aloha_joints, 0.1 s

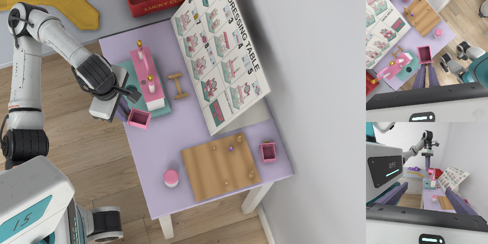R joints 23 30 11 131 -63 88 -25, 308 -92 1054, -4 99 -16, 100 4 -1, 128. L joints 149 77 -107 129 -58 106 29, 295 304 1019, 14 -6 -99, -44 -90 -1, 10. Torso joints 253. Base. Camera 379 -181 2350, 5 31 -95, 99 -16 0
[2.602, 1.352, -1.870, 2.251, -1.016, 1.843, 0.509, 0.08, 0.406, 0.521, 0.185, 2.289, -1.095, 1.528, -0.444, 1.00, 0.253, 0.000, 0.000, 0.000]

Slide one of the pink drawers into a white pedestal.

[2.594, 1.498, -1.878, 2.356, -1.073, 1.895, 0.646, 0.00, 0.406, 0.522, 0.185, 2.290, -1.096, 1.527, -0.442, 1.00, 0.253, 0.000, 0.000, 0.000]
